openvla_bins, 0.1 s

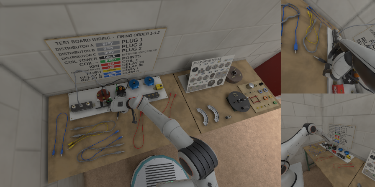R -172 137 972, -14 32 94, -99 -14 -10, 11, tips 24 44 155, 25 90 157, 9 62 105, -14 57 94, -30 55 85. Base. Camera 989, 11 -43 -89

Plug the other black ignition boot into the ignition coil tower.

128 129 128 130 130 130 21 128 128 128 128 128 128 128 128 128 128 128 128 128 128 128 128 128 128
